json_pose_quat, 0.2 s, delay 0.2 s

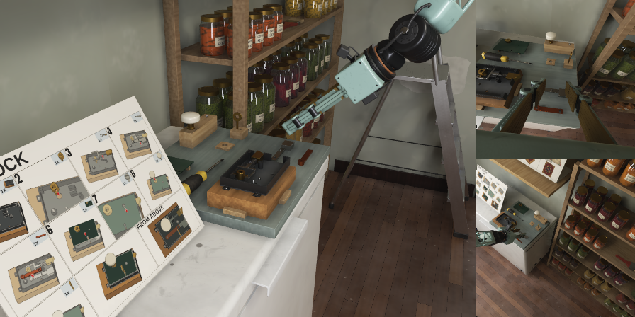R 918 332 120, 74 2 -67, 1 -100 -1, 55. Camera 592 1430 559, 37 -82 -43, -91 -41 0
{"arm": {"position": [0.918, 0.332, 0.120], "rotation": [0.007, -0.914, -0.003, -0.405], "gripper": 0.055}}

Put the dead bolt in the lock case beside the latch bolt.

{"arm": {"position": [0.916, 0.299, 0.104], "rotation": [0.002, -0.918, -0.001, -0.397]}}
